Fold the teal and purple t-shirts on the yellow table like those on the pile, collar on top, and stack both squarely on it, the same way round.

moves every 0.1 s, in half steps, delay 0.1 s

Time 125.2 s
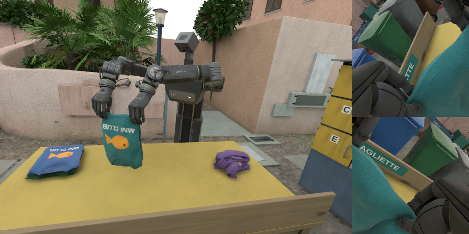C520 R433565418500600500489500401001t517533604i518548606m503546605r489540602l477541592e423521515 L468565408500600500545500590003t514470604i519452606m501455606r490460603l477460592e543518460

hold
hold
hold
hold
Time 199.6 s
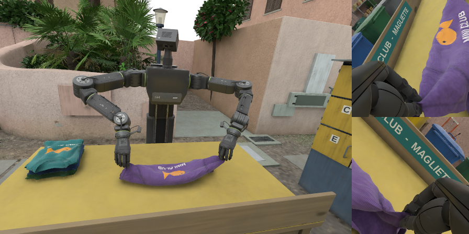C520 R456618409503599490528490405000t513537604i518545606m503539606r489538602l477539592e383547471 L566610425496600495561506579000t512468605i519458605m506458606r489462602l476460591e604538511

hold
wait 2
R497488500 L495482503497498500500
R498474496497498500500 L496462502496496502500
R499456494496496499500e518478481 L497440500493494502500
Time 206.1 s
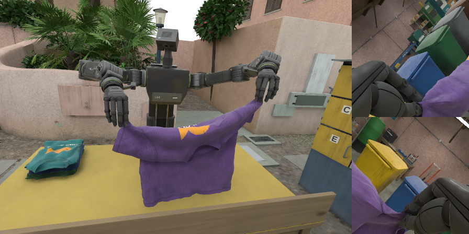C520 R468550364519592465542460419000t513537604i518545606m503540606r489538602l477539592e398525461 L575530388484592464535540585000t512468605i519458605m506457606r489462602l476460591e590515499

hold
L495500503
R496500505
L492498509
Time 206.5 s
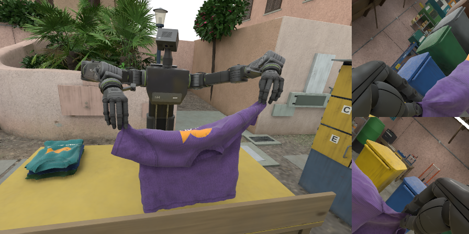C520 R469550361519591464542460419000t513537604i518545606m503540606r489538602l477539592e402525459 L575530384484591463536540584000t512468605i519458605m506457606r489462602l476460591e586516495

hold
hold
hold
hold
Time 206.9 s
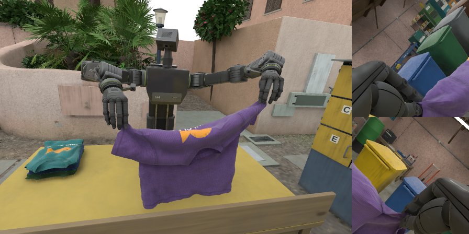C520 R468550361519591464542460419000t513537604i518545606m503540606r489538602l477539592e402525459 L575530384484591463535541584000t512468605i519458605m506457606r489462602l476460591e586516494

hold
hold
R495516506 L493514512
R495532509 L492530516501500498500
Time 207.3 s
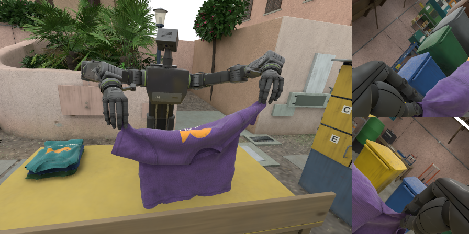C520 R468550361519591464542460419000t513537604i518545606m503540606r489538602l477539592e402525459 L575530384484591463535541584000t512468605i519458605m506457606r489462602l476460591e586516494

R494546513502500501500 L491544521
R494552516e524516486 L491550526503500497500
R493556521504500501500e523514488 L489552529503498497500
R492554525 L488552534
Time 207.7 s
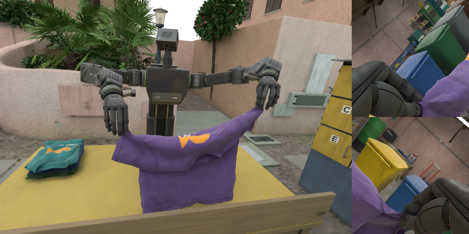C520 R468558362518592465542460419000t513537604i518545606m503540606r489538602l477539592e400527459 L575537387485592464536539585000t512468605i519458605m506457606r489462602l476460591e590518498

R491552529504500501500 L488550539504498498500
R490546534504500501500 L487546544505500497500
R490542541506500502500 L485542553505500497500
R488538549 L482540563505500497500e527510527
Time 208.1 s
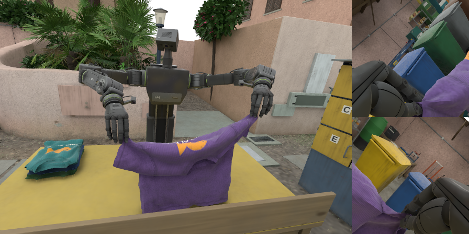C520 R467564366518593467542462418000t513537604i518545606m503540606r489538602l477539592e398529460 L574544391486593465536538586000t512468605i519458605m506457606r489462602l476460591e594520501

R486536558505500504500 L479538573507500498500
R483534564505500504500 L478538580507500498500
R484536567507500504500 L475540583507500498500
R484536567 L477540585507500498500
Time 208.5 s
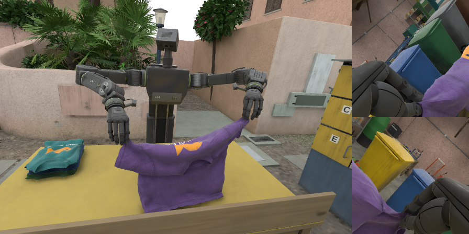C520 R465571376516594469543465417000t513537604i518545606m503540606r489538602l477539592e391531464 L571551403487594468536535587000t512468605i519458605m506457606r489462602l476460591e601519512

R483538564506500502500 L477544585507502498500
R483540564506500502500 L477544585508502496500
R482542566507500504500 L476546586508504496500
R484542567507500504500e495508503 L474546588e521518541
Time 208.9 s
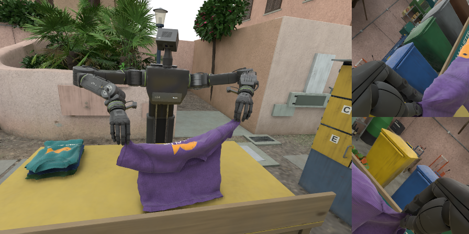C520 R464576384515595472543468416000t513537604i518545606m503540606r489538602l477539592e386533467 L569557414488595471537532587000t512468605i519458605m506457606r489462602l476460591e605520519

R482542568507500504500e493508505 L474548588507504498500
R484542567506500502500e495510503 L476548589507502498500
R484544567506500502500e499510502 L476552589508502496500
R482546566507500504500e496514502 L474554588508502496500
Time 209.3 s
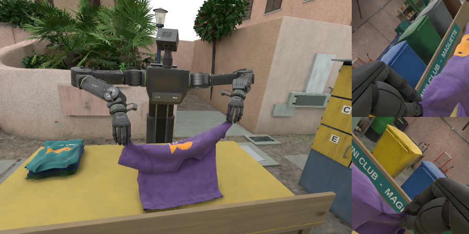C520 R461582395513596475544472415000t513537604i518545606m503540606r489538602l477539592e382535471 L566564428489596474539528588000t512468605i519458605m506458606r489462602l476460591e609521527

R483548564507500504500e498516499 L474556585508504496500
R485550563507500504500 L474558582508504496500
R483554561507500504500 L475562581508504496500
R483554561507500504500 L476566579510504498500
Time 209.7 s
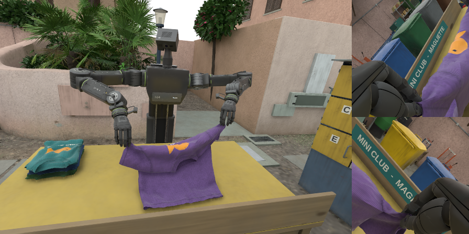C520 R459590406511597479544476413000t513537604i518545606m503540606r489538602l477539592e377538476 L563574442491597478541524588000t512468605i519458605m506458606r489462602l476460591e612527537

R484556560507500504500 L478568577510504498500
R484558560507500504500 L476570576510506498500
R484558557507500504500 L477572572508506496500
R485560555507498504500 L478572570508506496500
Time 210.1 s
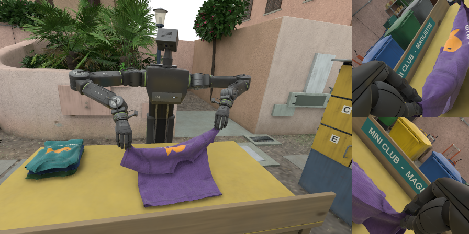C520 R457599415509598482544480413000t513537604i518545606m503540606r489538602l477539592e374541479 L560585453492598482543520588000t512468605i519458605m506458606r489462602l476460591e614532544

R486560551507500504500 L479574566508504496500
R486560548507500504500 L479574563508504496500
R487558544507500504500 L480574559508504496500
R488558542507500504500 L481574554508504496500
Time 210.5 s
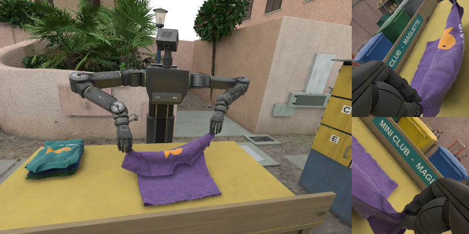C520 R455608423507599486545485412000t513537604i518545606m503540606r489538602l477539592e373544481 L558596463493599486545515588000t512468605i519458605m506458606r489462602l476460591e614536548

R489558538506500502500e518516478 L482576550507504495500
R489558535506500502500 L483576546505504497500
R490558531506500502500 L483576543505504497500
R491556529506500502500 L485574540507504498500
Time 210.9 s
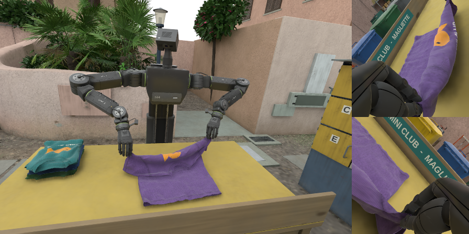C520 R454616428505599489545488412000t513537604i518545606m503540606r489538602l477539592e373546482 L557606470495599489547512587000t512468605i519458605m506458606r489462602l476460591e614539549

R493552528506500502500 L485574537507504498500
R491550526506500502500 L485570534505502497500
R492548525506500502500 L487568531505502497500
R491544524 L487564528505502497500
